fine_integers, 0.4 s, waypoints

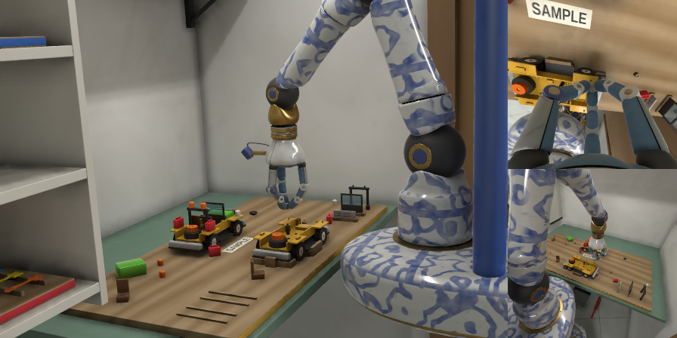R 412 -85 103, 1 0 -100, -35 -94 0, 7, tips 0 -12 146, 11 6 146, -9 5 146. Base. Camera -203 1212 471, 46 -86 -20, -89 -46 -6
41199,-8530,10287,30894,-5619,232,721,0,-1212,14579,1077,586,14640,-916,498,14612,0,0,0

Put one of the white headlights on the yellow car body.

40764,-8257,8041,30732,-6134,195,0,0,-473,14199,-41,-26,14014,85,-2,14112,8,8,3
